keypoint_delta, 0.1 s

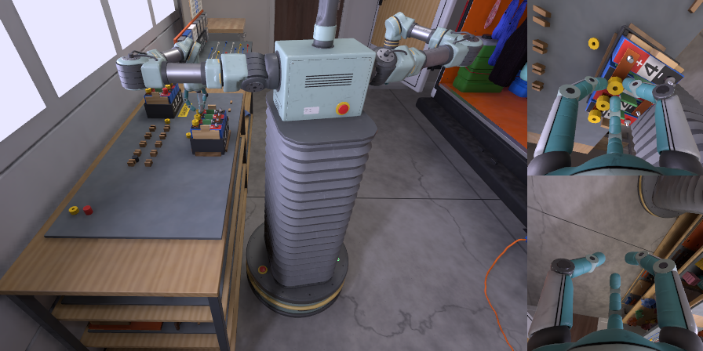R 552 497 1297, 0 100 0, -98 0 18, 34, tips 0 -25 146, 22 12 147, -22 12 147. L -277 558 1130, 0 100 0, 53 0 85, 26, tips 0 21 146, 18 -11 147, -18 -10 147. Base. Camera 729, 1 64 77, 100 -1 0

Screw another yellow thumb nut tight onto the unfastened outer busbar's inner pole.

R500500500504500499495500501t500500500i500501500m499500500 L501500499467500503529500500t500500500i500500500m501500500 B500500500
